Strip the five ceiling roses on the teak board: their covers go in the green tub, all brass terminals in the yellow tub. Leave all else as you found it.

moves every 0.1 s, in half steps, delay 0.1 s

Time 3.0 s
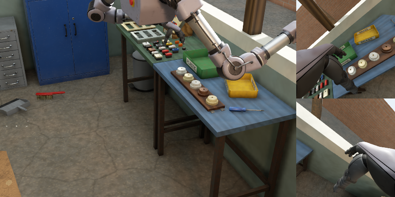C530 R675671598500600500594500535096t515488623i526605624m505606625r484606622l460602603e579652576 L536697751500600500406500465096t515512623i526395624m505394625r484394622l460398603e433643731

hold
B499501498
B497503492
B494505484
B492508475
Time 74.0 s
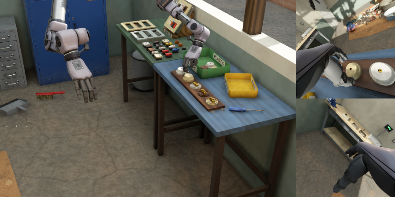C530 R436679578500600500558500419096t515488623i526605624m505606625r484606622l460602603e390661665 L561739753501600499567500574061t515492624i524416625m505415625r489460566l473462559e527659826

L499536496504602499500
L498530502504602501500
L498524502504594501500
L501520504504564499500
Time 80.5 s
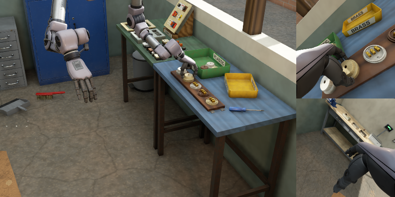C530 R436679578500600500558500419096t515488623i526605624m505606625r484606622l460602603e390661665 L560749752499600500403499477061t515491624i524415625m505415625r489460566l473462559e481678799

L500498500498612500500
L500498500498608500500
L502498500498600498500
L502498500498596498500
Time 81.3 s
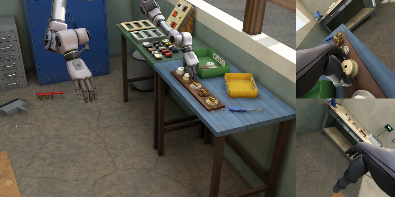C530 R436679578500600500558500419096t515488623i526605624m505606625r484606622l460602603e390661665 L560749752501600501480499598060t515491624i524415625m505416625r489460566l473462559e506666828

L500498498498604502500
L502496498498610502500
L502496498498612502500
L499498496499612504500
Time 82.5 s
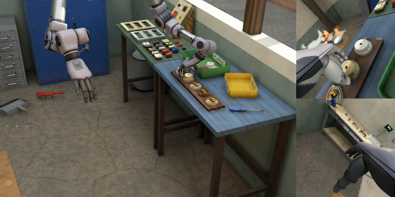C530 R436679578500600500558500419096t515488623i526605624m505606625r484606622l460602603e390661665 L560749752500600499599500485060t515491624i524415625m505416625r489460566l473462559e523672787

Lt500498500i500502500m500502500
Lt500495500i499505500m500505500
Lm500505500
Lt499495500i500505500m500505500
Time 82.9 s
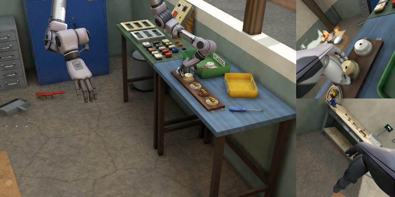C530 R436679578500600500558500419096t515488623i526605624m505606625r484606622l460602603e390661665 L560749752500600500599500485054t516488624i524419625m505419625r489460566l473462559e523672786

Lt499496500i500505500m500505500
Lt500496500i500505500m500501500
Lt500501500i500505500
Lt501493499i500503500m500504499
Lt501484498i500506499m500508498r500500497l500500498
Lt501477496i499510498m500511497
L502500500500494500500t501479496r500500497l500500497
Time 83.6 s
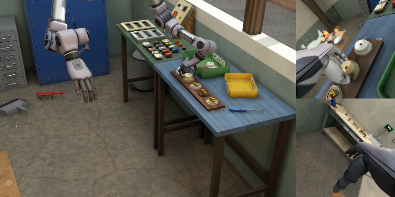C530 R436679578500600500558500419096t515488623i526605624m505606625r484606622l460602603e390661665 L560749752500600500599500485047t515485624i523424625m505422625r489460565l473462559e523672787

L502500500500454500500t502478496i499511498m500513497r500500497
L500500500500412500500l500500498
L500502502500390498500r500500497l500500498
L500502502500388500500
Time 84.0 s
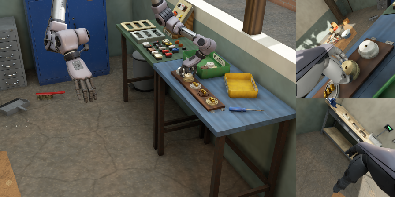C530 R436679578500600500558500419096t515488623i526605624m505606625r484606622l460602603e390661665 L560749752500600500596500527044t514483624i523424625m505424625r489460561l473462555e525670801

L500502500500386500500i499513498m500509498r500499497l500499498
L500502502500386500500
L500502502498388498500r500499498l500499498
L500502502500388498500
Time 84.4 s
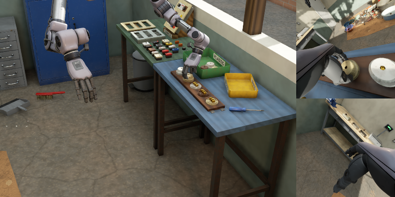C530 R436679578500600500558500419096t515488623i526605624m505606625r484606622l460602603e390661665 L560748752500600501553499585044t515483624i523424625m505424625r488459558l473462553e522665818

L498502502500394498500
L498502502500400498500r500498499l500499499
L498502502500402498500
L498502502500406498500
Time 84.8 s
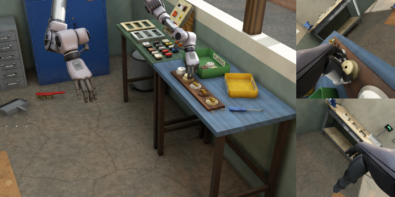C530 R436679578500600500558500419096t515488623i526605624m505606625r484606622l460602603e390661665 L561748752500600500476500597044t515483624i523423625m505424625r488458556l472461552e506666828

L498502500500404500500
L498502500502402500500
L498502500502402500500
L498502500502396498500
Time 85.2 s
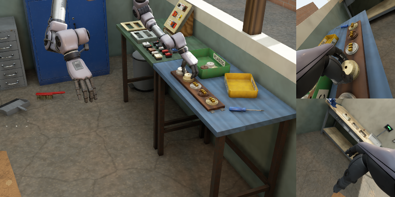C530 R436679578500600500558500419096t515488623i526605624m505606625r484606622l460602603e390661665 L561748752499600500419499559044t515483624i523423625m505424625r488457556l472460551e488672821

L498502500502390500500
L500502500502388500500
L500504500502388500500
L498504500502388500500
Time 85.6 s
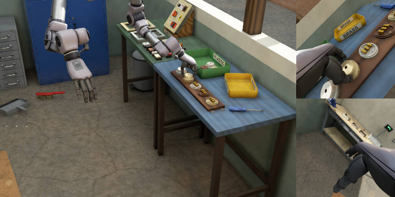C530 R436679578500600500558500419096t515488623i526605624m505606625r484606622l460602603e390661665 L561748752500600499401500483044t514483624i523424625m505424625r488457556l472460551e481677804

L498502500502388502500
L498502500500384502500
L498504500500384502500
L498504500502386502500
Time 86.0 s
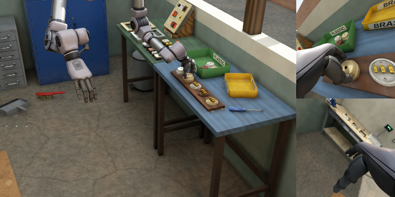C530 R436679578500600500558500419096t515488623i526605624m505606625r484606622l460602603e390661665 L561748752500600499446499416044t514483624i523424625m505424625r488457556l472460551e489680785

L498502498502396502500
L498496500500434502500t504478496i499512498
L498490500500474502500
hold
